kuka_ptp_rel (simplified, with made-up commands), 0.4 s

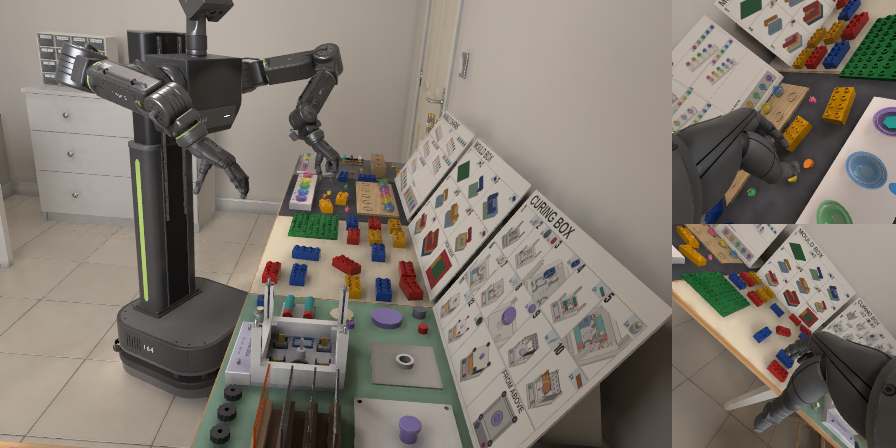R joints -35 107 25 80 131 -51 -43, 519 -485 167, 0 0 -100, 87 49 0, 81, tips 13 -10 103, 18 89 104, 3 90 105, -11 90 102, -24 88 86. L joints 110 25 -126 118 52 -65 111, 497 68 64, 0 -1 -100, -100 -8 0, 12, tips 12 -22 104, 13 -56 105, 5 -36 62, -8 -34 55, -18 -33 50. Torso joints 635. Base. Camera 1171 -1316 515, -39 85 -36, 90 44 8

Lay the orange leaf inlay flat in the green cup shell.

R: PTP_REL {A1 0.11, A2 -0.03, A3 -0.03, A4 0.04, A5 -0.06, A6 -0.05, A7 0.06}
L: PTP_REL {A1 -3.61, A2 -1.65, A3 -2.36, A4 -2.00, A5 -4.48, A6 1.19, A7 3.12}
L: GRIP(11.7)
